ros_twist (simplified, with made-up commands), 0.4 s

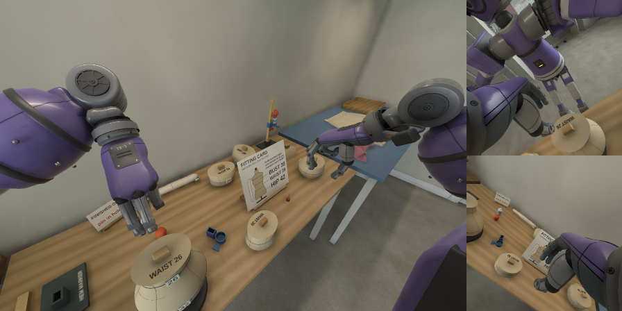R 368 -382 365, 0 0 -100, 94 33 0, 40, tips 15 19 124, 24 74 125, 7 75 125, -10 40 66. L 380 50 379, -4 -1 -100, 97 25 -4, 40, tips 15 -19 125, 24 -74 125, 7 -74 125, -10 -41 66. Base. Camera 145 -33 644, 76 -31 -57, -38 -93 0

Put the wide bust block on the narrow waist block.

right_twist: {linear: {x: 0.000, y: 0.000, z: 0.000}, angular: {x: 0.00, y: 0.00, z: 0.00}}
right_gripper: {position: 0.040}
right_thumb: {thumb_x: 0.000, thumb_y: 0.000, thumb_z: 0.000}
right_index: {index_x: 0.000, index_y: 0.000, index_z: 0.000}
right_middle: {middle_x: 0.000, middle_y: 0.000, middle_z: 0.000}
right_ring: {ring_x: 0.000, ring_y: 0.000, ring_z: 0.000}
left_twist: {linear: {x: 0.000, y: 0.000, z: 0.000}, angular: {x: 0.00, y: 0.00, z: 0.00}}
left_gripper: {position: 0.040}
left_thumb: {thumb_x: 0.000, thumb_y: 0.000, thumb_z: 0.000}
left_index: {index_x: 0.000, index_y: 0.000, index_z: 0.000}
left_middle: {middle_x: 0.000, middle_y: 0.000, middle_z: 0.000}
left_ring: {ring_x: 0.000, ring_y: 0.000, ring_z: 0.000}
cmd_vel: {linear: {x: 0.006, y: -0.019}, angular: {z: 0.001}}
